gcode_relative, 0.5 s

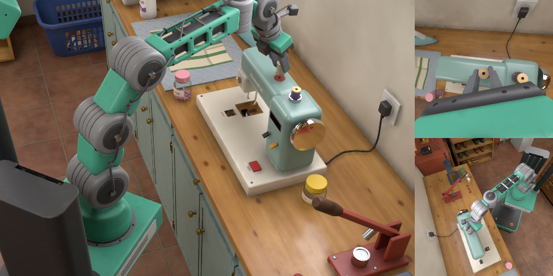R 620 -267 324, 39 -18 -90, -43 -90 0, 26. Camera -733 -633 1302, 68 29 -68, 42 -91 2

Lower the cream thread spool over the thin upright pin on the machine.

G91 G1 X0.1 Y-0.2 Z-13.0 A0.0 B0.0 C0.0 S19.9
